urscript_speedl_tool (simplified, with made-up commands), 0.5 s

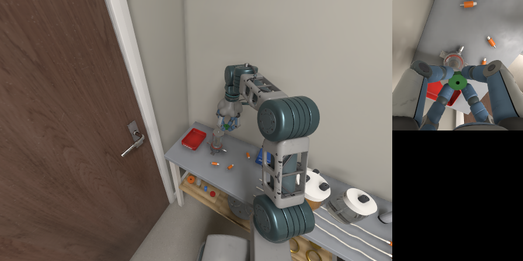R 149 525 555, 0 100 1, -75 1 -67, 25, tips 0 -22 157, 22 0 157, 0 22 157, -22 0 157. Base. Camera 723, 0 71 70, 100 0 0

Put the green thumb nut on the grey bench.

speedl(in_tool([0.083, -0.038, 0.015, 0.00, 0.00, 1.89]), a=5)
rq_move(239)
set_thumb([0.000, 0.000, 0.000])
set_index([-0.002, -0.002, -0.002])
set_middle([0.000, 0.000, 0.000])
set_ring([0.002, -0.002, -0.001])
set_base([0.000, 0.000, 0.000])
